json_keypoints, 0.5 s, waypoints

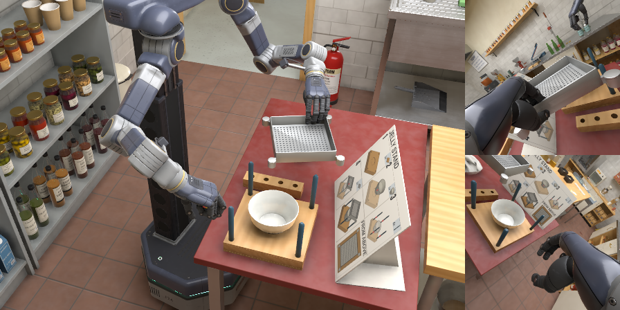R 418 -556 272, 0 0 -100, 81 59 0, 36, tips 15 21 124, 24 73 125, 7 72 125, -10 40 66, -21 39 59. L 485 -11 238, 16 -42 -89, -45 77 -44, 0, tips 15 -39 123, 22 -53 125, 4 -53 124, -12 -54 121, -26 -60 109. Base. Camera 916 -1296 1205, -37 67 -64, 88 48 0
{"right": {"points": [418.3, -555.2, 392.1, 395.4, -572.1, 272.2, 440.8, -539.1, 272.0], "thumb": [14.8, 21.4, 124.5], "index": [24.2, 72.8, 125.4], "middle": [6.5, 72.4, 124.9], "ring": [-10.1, 40.1, 66.0], "little": [-21.2, 39.4, 59.4]}, "left": {"points": [465.7, 39.1, 345.2, 480.4, -3.3, 233.5, 489.4, -18.8, 242.4], "thumb": [15.1, -39.5, 123.0], "index": [21.5, -52.5, 124.9], "middle": [4.2, -52.6, 124.3], "ring": [-12.3, -54.1, 120.9], "little": [-25.7, -59.6, 109.0]}, "base": [0.0, 0.0, 0.000]}

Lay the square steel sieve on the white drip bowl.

{"right": {"points": [418.0, -555.4, 392.2, 395.2, -572.2, 272.3, 440.5, -539.2, 272.2], "thumb": [15.0, 21.4, 124.0], "index": [24.3, 72.7, 125.5], "middle": [6.6, 72.4, 124.9], "ring": [-10.3, 40.8, 65.1], "little": [-21.5, 39.4, 58.7]}, "left": {"points": [518.8, -143.6, 338.2, 519.7, -190.3, 227.2, 523.2, -207.8, 236.3], "thumb": [19.2, -64.5, 112.0], "index": [19.2, -33.7, 115.8], "middle": [4.5, -46.6, 121.3], "ring": [-12.0, -53.4, 120.7], "little": [-25.7, -58.6, 108.0]}}
